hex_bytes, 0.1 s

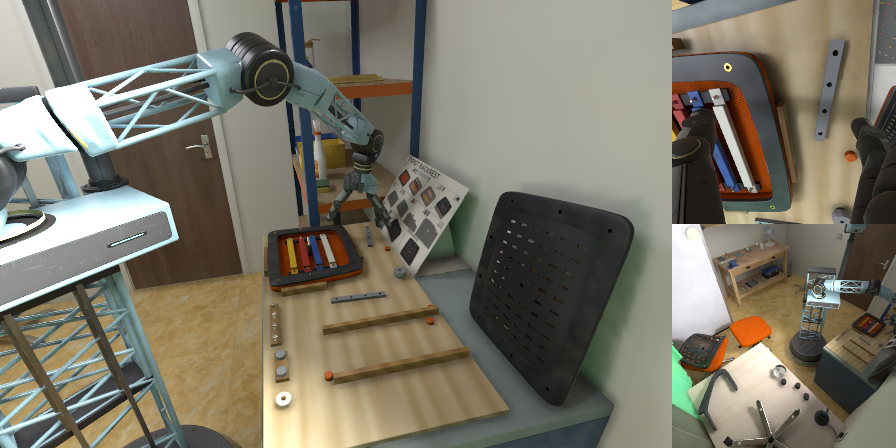R 40 495 1084, -17 99 1, 98 17 -3, 152, tips 0 -89 178, 30 121 160, 0 88 179, -30 117 163. Base. Camera 588, -2 43 90, 100 5 0

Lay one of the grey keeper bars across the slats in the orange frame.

7EF7FD7FD8077F681000080081B7FA8008008008007DD7FC800800800800800800
